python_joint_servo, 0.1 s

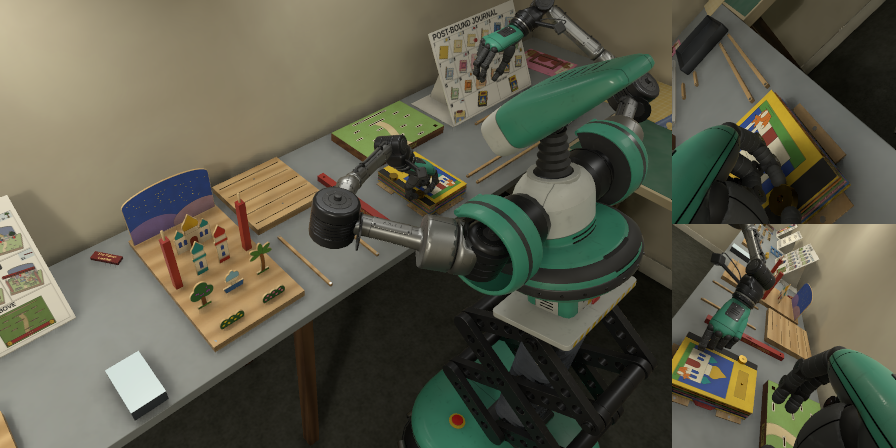R joints 122 77 -75 93 138 -87 -48, 481 -290 260, 5 24 -97, 23 94 25, 36, tips 15 22 125, 23 73 125, 6 72 125, -10 40 66, -21 39 59. L joints 117 44 -102 115 116 -51 -37, 429 7 31, 1 1 -100, 14 99 1, 10, tips 20 -28 107, 18 -63 109, 7 -44 66, -9 -40 58, -21 -40 53. Torso joints 128. Base. Camera -288 914 992, 56 -47 -68, -65 -76 0
right.servo_j([2.123, 1.338, -1.317, 1.616, 2.400, -1.519, -0.841])
right.gripper.move(0.036)
right.move_thumb(0.015, 0.022, 0.125)
right.move_index(0.023, 0.073, 0.125)
right.move_middle(0.006, 0.072, 0.125)
right.move_ring(-0.010, 0.040, 0.066)
right.move_little(-0.021, 0.039, 0.059)
left.servo_j([2.045, 0.766, -1.777, 2.009, 2.020, -0.896, -0.640])
left.gripper.move(0.010)
left.move_thumb(0.020, -0.028, 0.107)
left.move_index(0.018, -0.063, 0.109)
left.move_middle(0.007, -0.044, 0.066)
left.move_ring(-0.009, -0.040, 0.058)
left.move_little(-0.021, -0.040, 0.053)
torso.move(0.128)
base.move(0.000, 0.000, 0.000)

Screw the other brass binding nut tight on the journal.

right.servo_j([2.124, 1.336, -1.317, 1.612, 2.401, -1.521, -0.842])
right.move_thumb(0.015, 0.021, 0.125)
right.move_index(0.024, 0.073, 0.125)
right.move_middle(0.006, 0.073, 0.126)
right.move_ring(-0.010, 0.041, 0.066)
left.servo_j([1.942, 0.617, -1.669, 1.775, 2.221, -1.225, -1.204])
left.gripper.move(0.000)
left.move_thumb(0.017, -0.036, 0.103)
left.move_index(0.020, -0.053, 0.103)
left.move_middle(0.007, -0.044, 0.064)
left.move_ring(-0.010, -0.040, 0.058)
left.move_little(-0.021, -0.040, 0.052)
